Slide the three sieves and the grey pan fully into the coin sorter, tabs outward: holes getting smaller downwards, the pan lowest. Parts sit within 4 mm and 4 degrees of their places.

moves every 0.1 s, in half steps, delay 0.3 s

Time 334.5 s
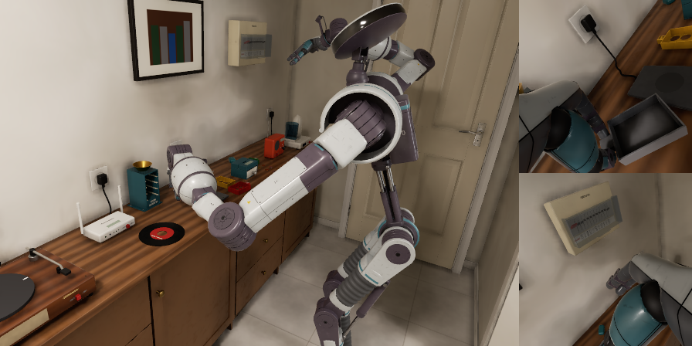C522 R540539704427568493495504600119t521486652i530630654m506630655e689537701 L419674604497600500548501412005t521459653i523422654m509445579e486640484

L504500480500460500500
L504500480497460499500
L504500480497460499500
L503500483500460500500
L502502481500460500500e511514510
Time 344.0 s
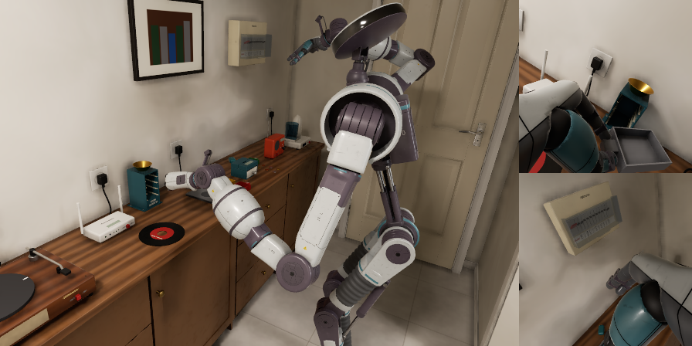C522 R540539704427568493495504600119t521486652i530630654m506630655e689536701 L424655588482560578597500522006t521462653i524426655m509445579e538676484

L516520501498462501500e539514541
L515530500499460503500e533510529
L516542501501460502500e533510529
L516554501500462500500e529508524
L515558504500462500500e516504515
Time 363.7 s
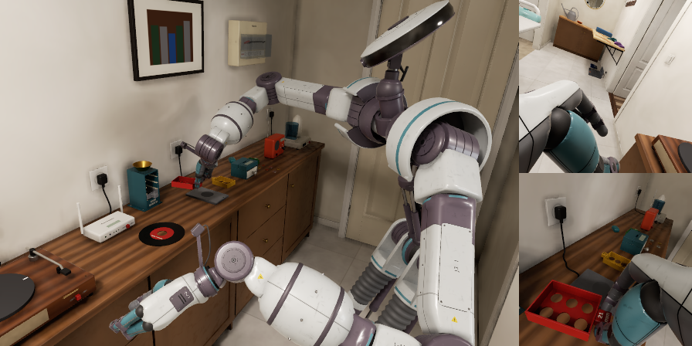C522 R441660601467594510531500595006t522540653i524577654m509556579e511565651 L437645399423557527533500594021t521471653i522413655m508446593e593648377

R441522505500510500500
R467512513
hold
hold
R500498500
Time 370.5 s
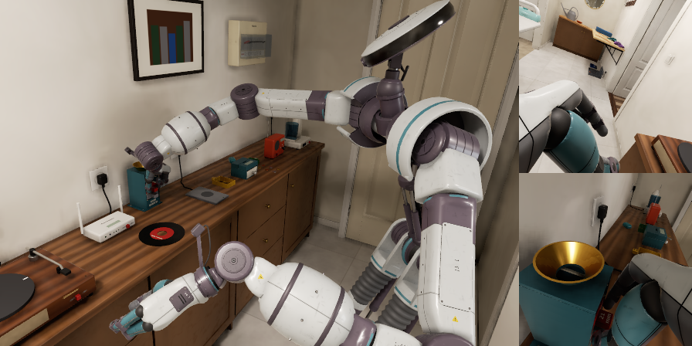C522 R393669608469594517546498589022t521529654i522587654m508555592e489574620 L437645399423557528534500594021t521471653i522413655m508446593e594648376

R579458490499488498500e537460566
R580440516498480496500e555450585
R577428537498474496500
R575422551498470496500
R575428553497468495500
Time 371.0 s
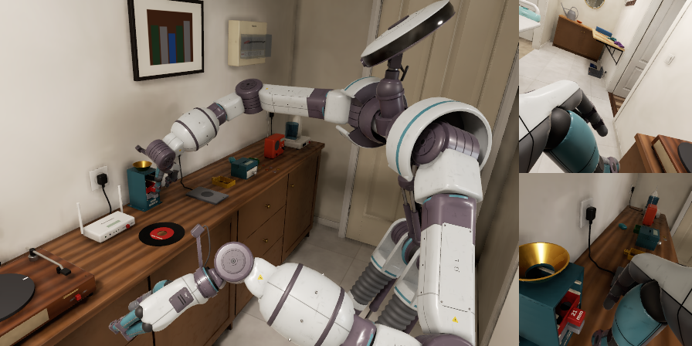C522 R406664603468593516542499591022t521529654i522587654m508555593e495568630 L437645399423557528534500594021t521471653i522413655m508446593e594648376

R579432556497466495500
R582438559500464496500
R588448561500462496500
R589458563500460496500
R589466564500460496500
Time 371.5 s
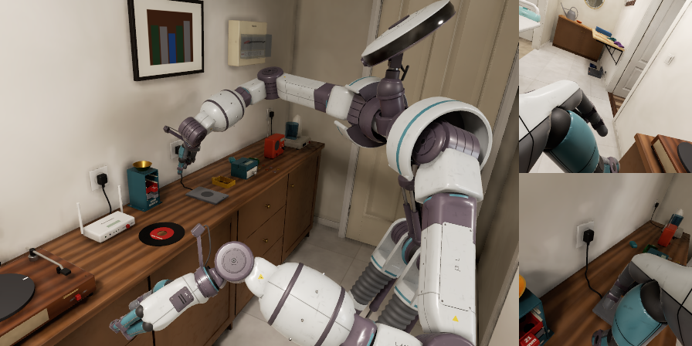C522 R426645615468595506516499599022t521529654i522587654m508555593e517559657 L437645399423557528534500594021t521471653i522413655m508446593e594648376

R589472564500460496500
R589478563500460496500
R589482563501460497500e676566542
R590488562501460497500e682572530
R590494562499460498500e680574511
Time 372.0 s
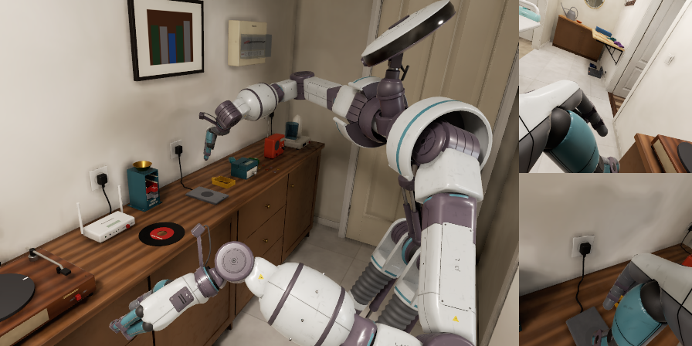C522 R449635630472596496480499598022t521529654i522587654m508555593e555565679 L437645399423557528534500594021t521471653i522413655m508446593e594648376

R590500562498462496500e675566498
R589506563500462496500e670560485
R588514561501460497500e659548472
R588522561501460497500e654534466
R590534562501460497500e643522458
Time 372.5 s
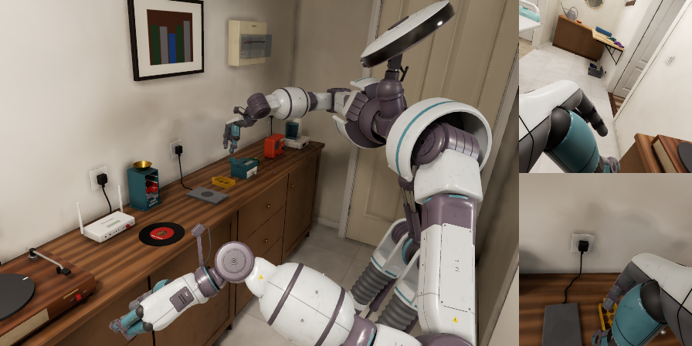C522 R472632645478597487447499585022t521529654i522587654m508555593e601582685 L437645399423557528534500594021t521471653i522413655m508446593e594648376

R588538561501460497500e627508456
R585546560501462497500e610494458
R579548556501464497500e592486462
R567546548501468497500e568480471
R553540537499476498500e547484478
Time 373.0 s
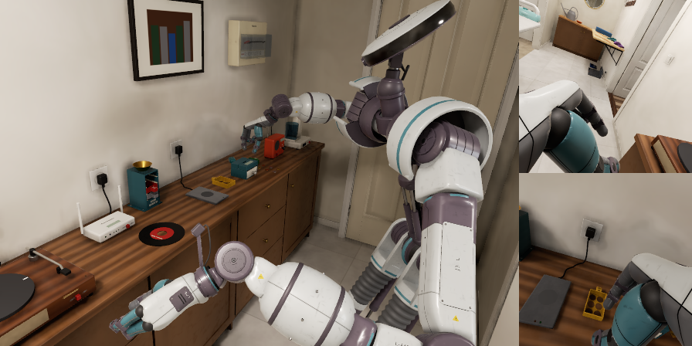C522 R495638661486598483420500561022t521529654i522587654m508555593e638589676 L437645399423557528534500594021t521471653i522413655m508446593e594647377

R530524521500486500500
R513512509
hold
hold
hold
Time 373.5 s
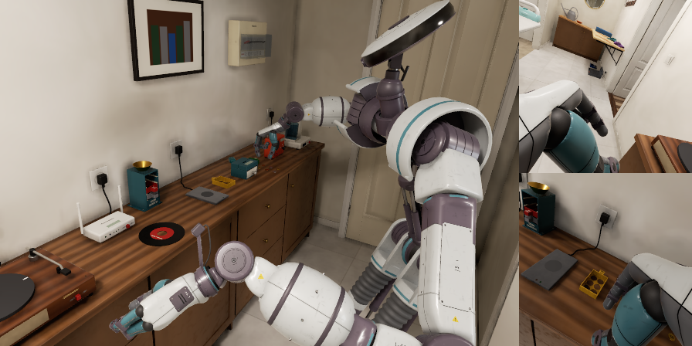C522 R511649671492598481408500539022t521529654i522587654m508555593e655586669 L437645399423557528534500594021t521471653i522413655m508446593e594648376

B500498500
B499494499
B498489498
B498485497
B498481497
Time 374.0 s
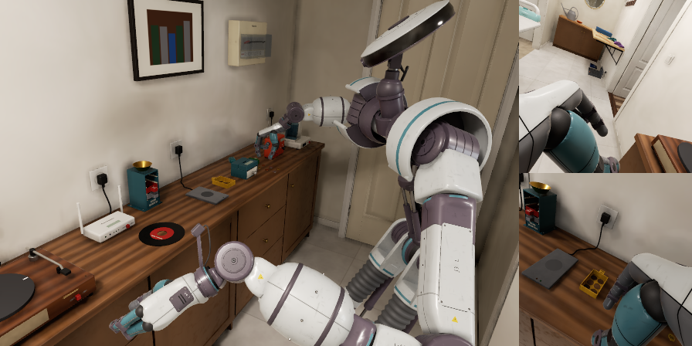C522 R512648672492598481408500539022t521529654i522587654m508555593e655586669 L437645399423557528534500594021t521471653i522413655m508446593e594648377

B497477496
B496474495
B496471494
B496468494
B495465494
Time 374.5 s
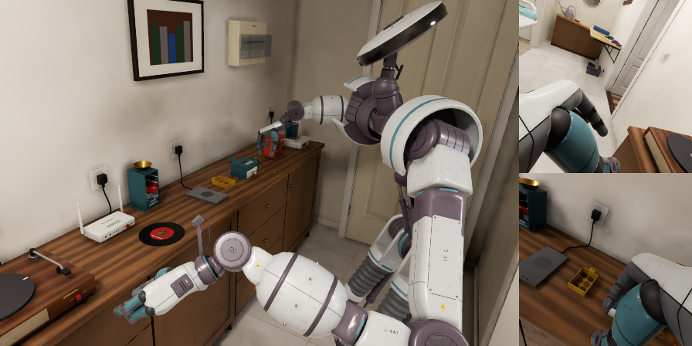C522 R513648682492598481408500540022t521529654i522587654m508555593e656586677 L435645411423557529535500594021t521471653i522413655m508446593e592648385

B495463494
B495462493
B495461493
B494460493
B494460493
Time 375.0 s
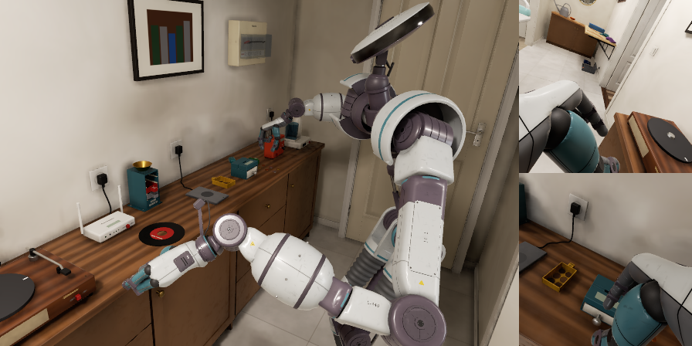C522 R516649703492598481409500542022t521529654i522587654m508555593e659586693 L432645433424557530537500593021t521471653i522413655m508446593e588648403

B494460492
B495461493
B495463493
B495465494
B496468494
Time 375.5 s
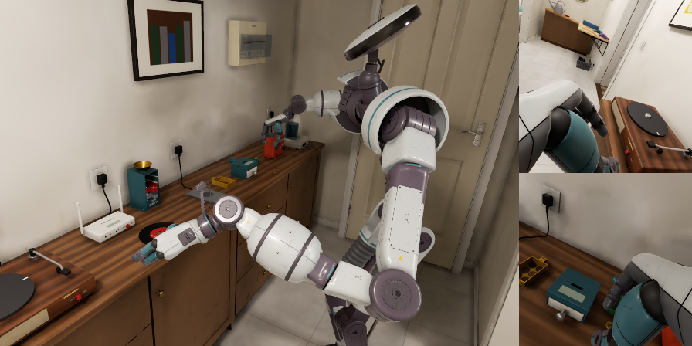C522 R520649726491598482411500545022t521529654i522587654m508555593e663586713 L429645459425557532539500592021t521471653i522413655m508446593e584648425

B496470495
B496473495
B497476496
B498481496
B498485497
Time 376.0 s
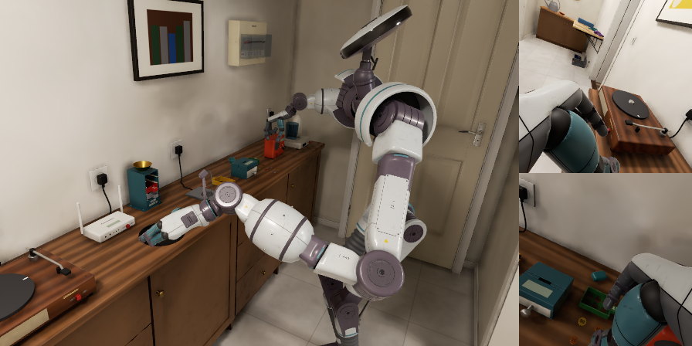C522 R524649746491598482412500547022t521529654i522587654m508555593e666586730 L427645480425557534541500591021t521471653i522413655m508446593e582648443

B498489498
B499493499
hold
hold
hold
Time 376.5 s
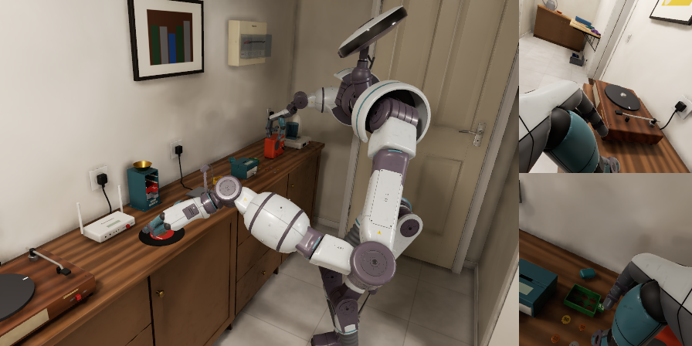C522 R526649755491598482412500548022t521529654i522587654m508555593e668586739 L427645491426557534542500591021t521471653i522413655m508446593e580648453

hold
hold
hold
R480518514
R456534525e454510528
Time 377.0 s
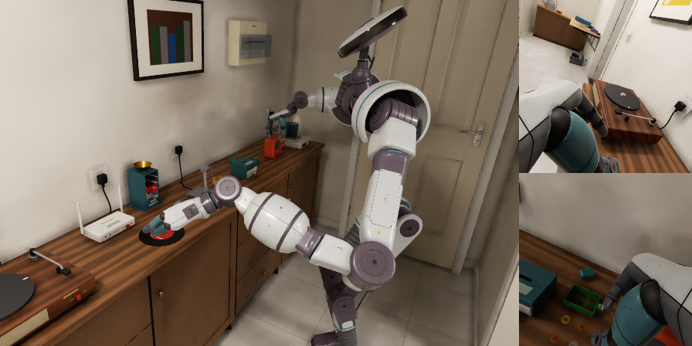C522 R526648755491598482412500548022t521529654i522587654m508555593e669586739 L426645491426557535542500591021t521471653i522413655m508446593e580648454

R437548536e438512538
R429556542e426510541
R427562543e422508541
R431566541e422510536
R441564534501502502500e431510528 Le500502500
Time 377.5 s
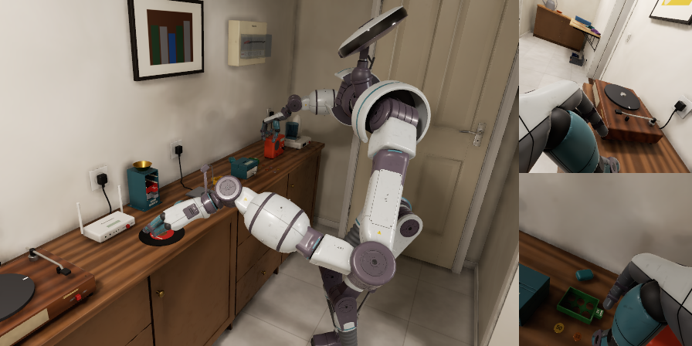C522 R517656761491598482412501547022t521529654i522587654m508555593e661587744 L427645491426557535542500591021t521471653i522413655m508446593e580648454

R456572525e441510521
R472564515e457500516
R487560510501500502500e464478517
R497538503e479476512
Re493488503
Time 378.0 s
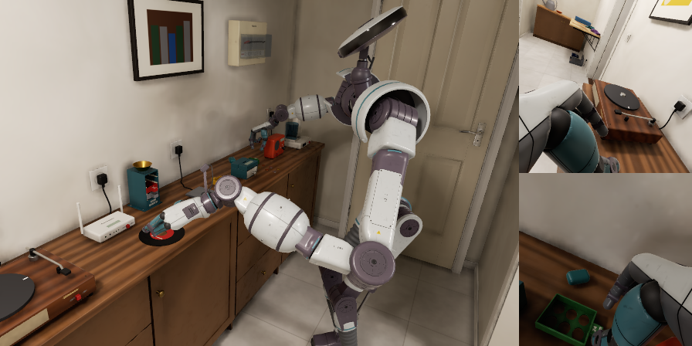C522 R502673769491598481412501548021t521529654i522587654m508555593e641589753 L426644491426557535542500591021t521471653i522413655m508446593e580648454

hold
hold
R503514503e489486505
R504530505e480478509
R504538505e484484508
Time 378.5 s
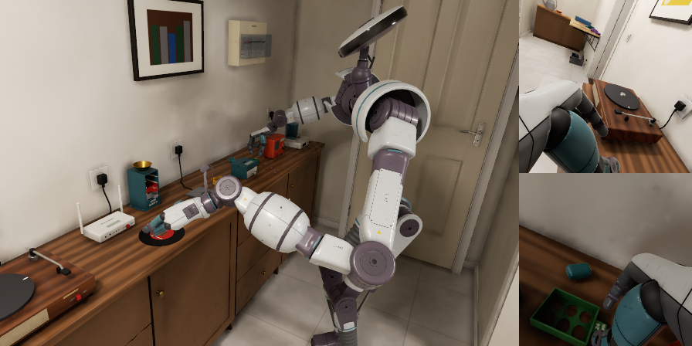C522 R501680770490598481412500548021t521529654i522587654m508555593e636586756 L427645491426557535542500591021t521471653i522413655m508446593e580648454

R502532504501502502500e486500504
R503528501
R502524499
hold
R500504500
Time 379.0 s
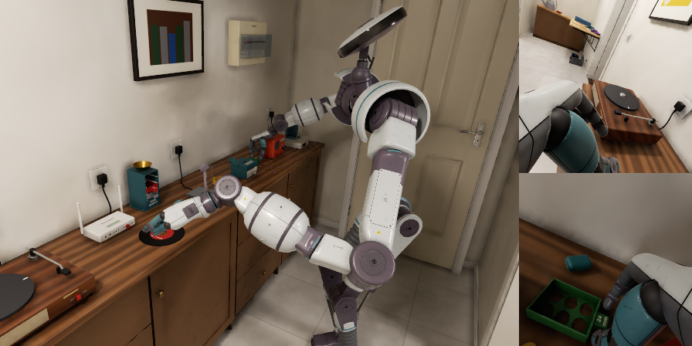C522 R502687771490598482412500548021t521529654i522587654m508555593e633583757 L426645491426557535542500591021t521471653i522413655m508446593e580648454

hold
Rt500505500i500498501
Rt500506500i500497501
Rt500506500i500495500
Rt500505500i501493500
Rt500505500i501493500
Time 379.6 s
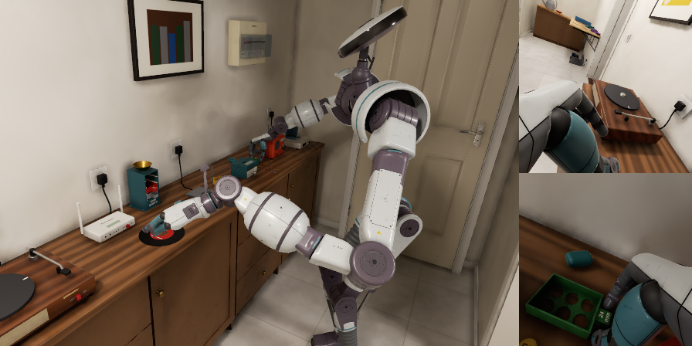C522 R502689771490598482413500548021t521530654i522587655m508555593e632583757 L427645491426557535542500591021t521471653i522413655m508446593e580648454

Rt500505500i501494500
Rt500505500i501493500
Rt500503499i500495499
Rt501509497i502489497m500499497
R500502500t502516494i503484494m500499496
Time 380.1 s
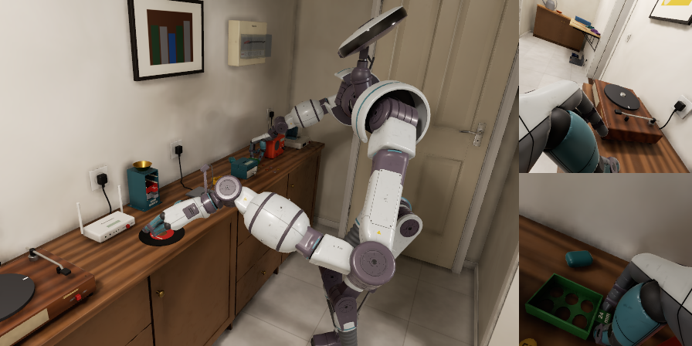C522 R502689771490598482413500548008t521538654i523578655m508555593e632583757 L427645491426557535542500591021t521471653i522413655m508446593e580648454

Rt502519494i503483494
Rt502519494i503482494m500500496
Ri502482494m500500496
Rm500500496
Rm500500496
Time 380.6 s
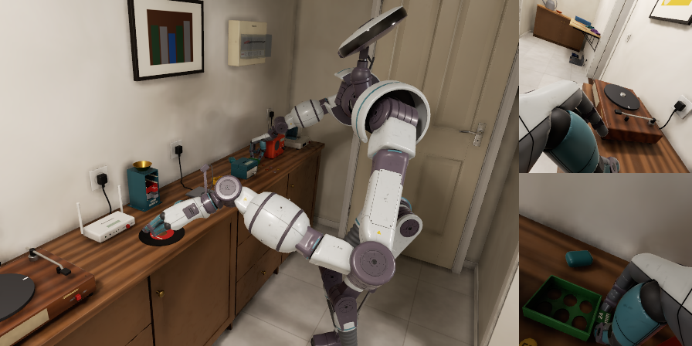C522 R502689771490598482413500548005t521539653i524576655m508554590e632583757 L427645491426557535542500591021t521471653i522413655m508446593e580648454

R500484500
R499456498t503518495m500500496e520492495
R497432488500502500500e525496493
R493420475500506500500m500500497e529500491
R484420457500512500500m500501497e523508492
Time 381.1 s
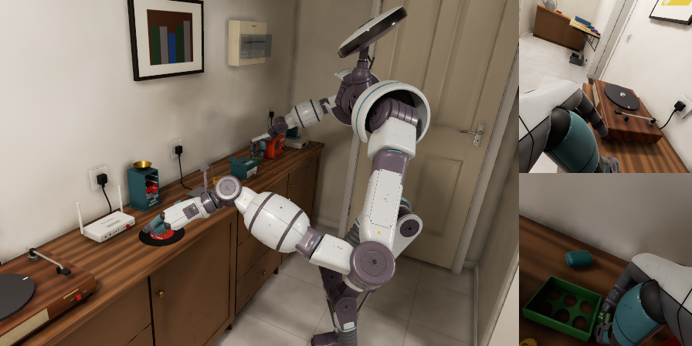C522 R502688771490598482413500548005t521539653i524576655m509554584e632583757 L426645491426557535542500591021t521471653i522413655m508446593e580648454

R474424435500518500500e513516494
R469432419499520498500e493522499
R466432412500522500500e479516503
R464434409500522500500e467510509
R463438407500524500500e451506514
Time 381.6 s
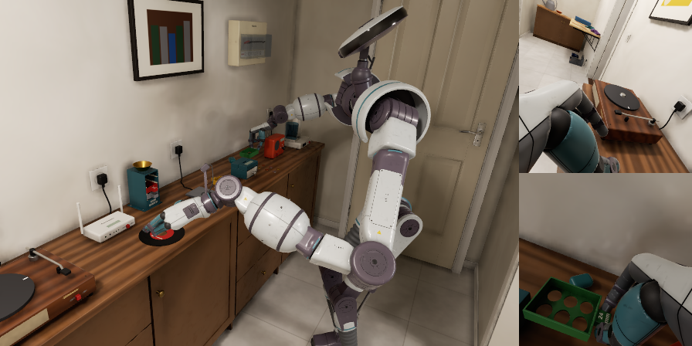C522 R499669762488598483417499555006t521539653i524576655m509555579e638584755 L427645491426557535542500591021t521471653i522413655m508446593e580648454

R462444403500524500500e431496519
R461448401500524500500e415486522
R459456398499524498500e397470526
R460464395499526498500e375450525
R458466391499526498500e357438520
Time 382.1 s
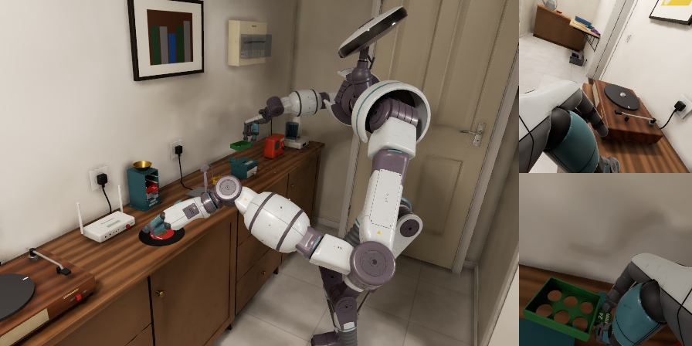C522 R490653739484598486430499572006t521539653i524576655m509555579e629587757 L427645491426557535542500591021t521471653i522413655m508446593e580648454

R458472391499526498500
R456476390499526498500
R458480390499526498500
R457482388500528500500
R457486388499528498500
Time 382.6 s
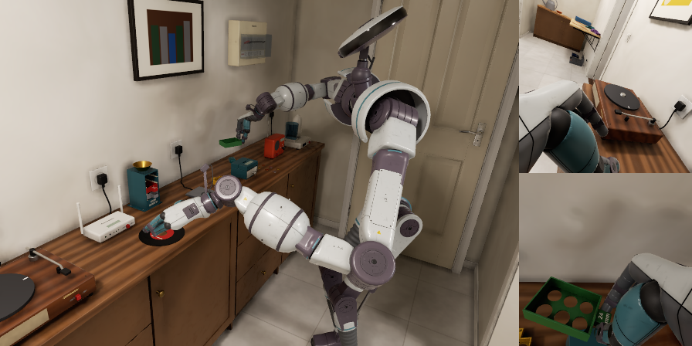C522 R479642713480597489449499586006t521539653i524576655m509555579e597575762 L427645491426557534542500591021t521471653i522413655m508446593e580648454

R457490388499528498500
R457490388501526497500e331450420
R457494388501526497500e336458404
R456494386499528498500e352468399
R456500386499528498500t504519495m500501500e364482393
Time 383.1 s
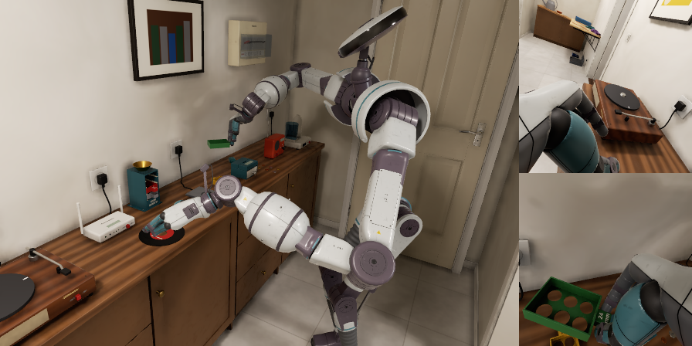C522 R468638685477597494472500596006t521539653i524576655m509555579e553560753 L426645491426557534542500591021t521471653i522413655m508446593e580648454

R456498386499528498500e376482385
R459508389499528498500e386464372
R458506390500528500500e398454366
R458506390500526500500e412450362
R460518391500526500500e422478366
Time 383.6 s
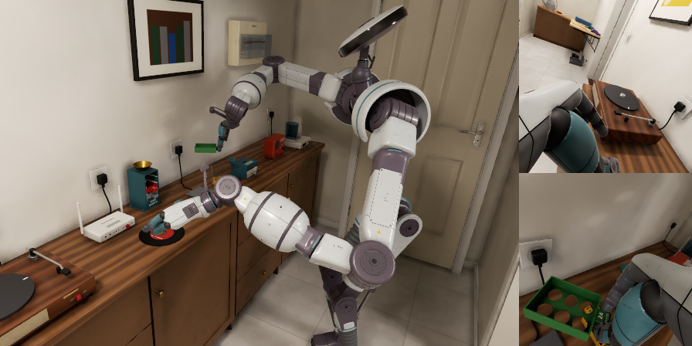C522 R457637656477597499496500600006t521540653i524576655m509556579e516552726 L426645491426557534542500591021t521471653i522413655m508446593e580648454

R457520392500526500500e433496370
R458528396500526500500e442498366
R459538398498526501500e451510371
R462542399498526501500
R463550400498524501500
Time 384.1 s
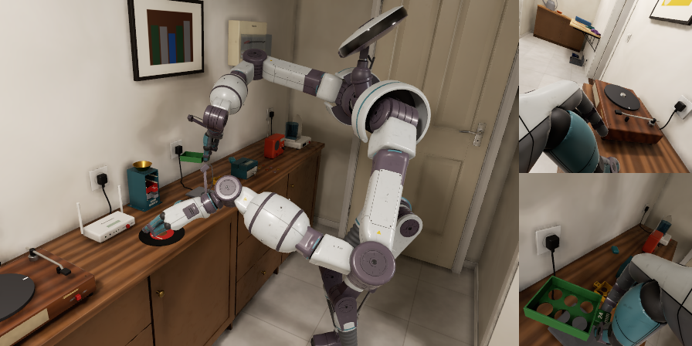C522 R446640628477597506521499598006t521540653i524576655m509556579e493545691 L427645491426557534542500591021t521471653i522413655m508446593e580648454

R462554403498524501500
R457554412499522503500
R450552426499520503500
R444544455501516502500
R441534492
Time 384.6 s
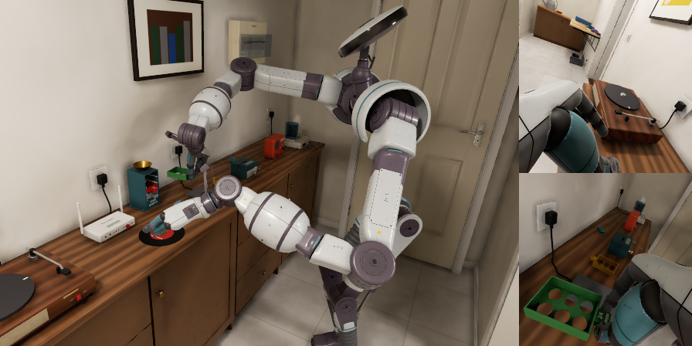C522 R436652602479597511544499590006t521540653i524576655m509556579e482554660 L427645491426557534542500591021t521471653i522413655m508446593e580648454

R453520513499502503500
R475508514
hold
hold
hold
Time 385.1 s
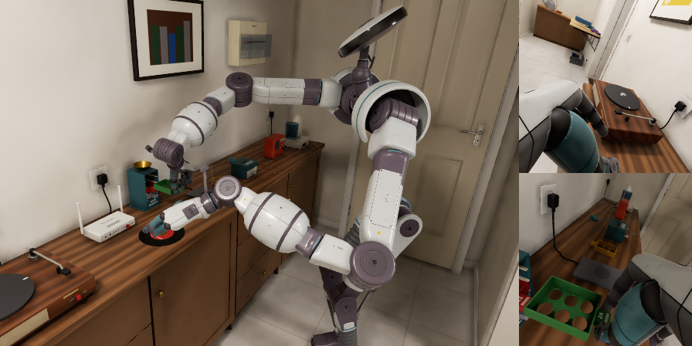C522 R422662592480597514554499584006t521540653i524576655m509556579e480566642 L426645491426557535542500591021t521471653i522413655m508446593e580648454

R489498505499494503500
R478496510499492503500
R475496512498492501500
R478498510
R482498508
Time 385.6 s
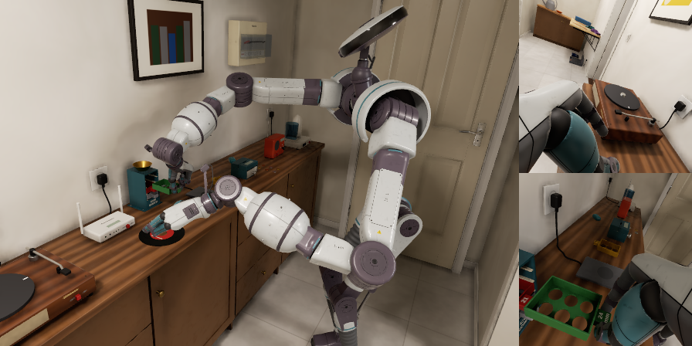C522 R421662593479597513553500585006t521540653i524576655m509556579e480566642 L427645491426557535542500591021t521471653i522413655m508446593e580648454

R482498508
R484500508
R485500509
hold
R496500502501498502500
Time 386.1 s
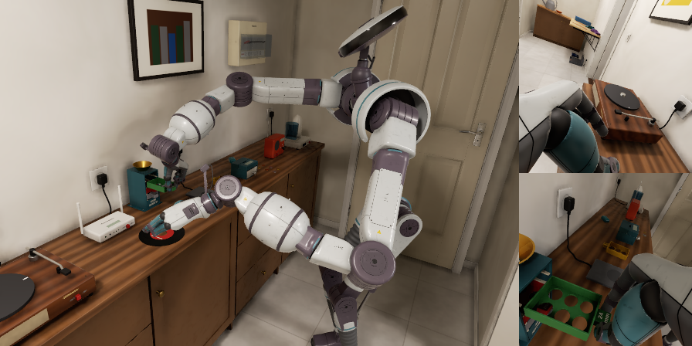C522 R415661596478597511550501587006t521540653i524576655m509556579e480566643 L427645491426557535542500591021t521471653i522413655m508446593e580648454

hold
hold
R485498509
R466498518
R453500526500502500500
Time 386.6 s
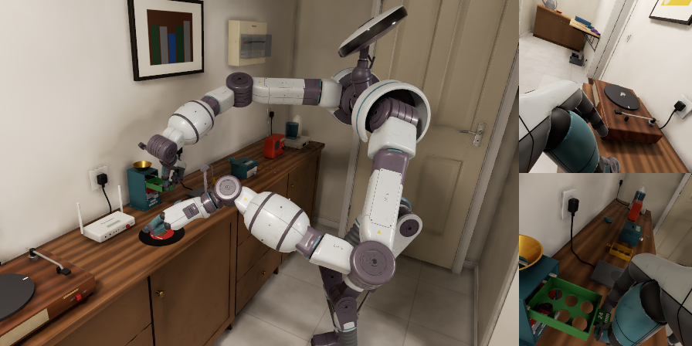C522 R413662597477597512549501587006t521540653i524576655m509556579e480566642 L427645491426557535542500591021t521471653i522413655m508446593e580648454

R449502528
R447500529
R451498527498500501500
R457498522
R465500519
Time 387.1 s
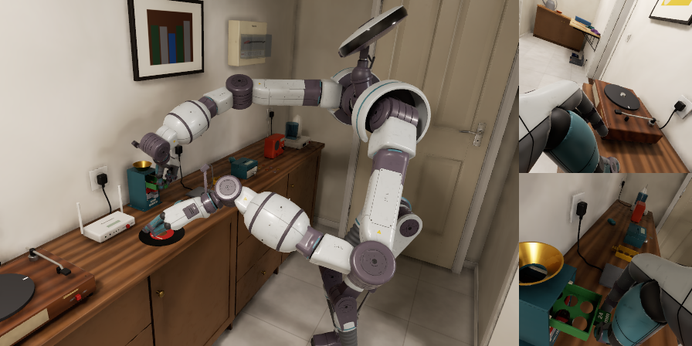C522 R405662602478597512550501587006t521540653i524576655m509556579e480569640 L427645491426557535542500591021t521471653i522413655m508446593e580648454

R474500514
R481500511t503514496i502487496
R491498504t501505499i501495499
Rt500499500i500501500
R498498501
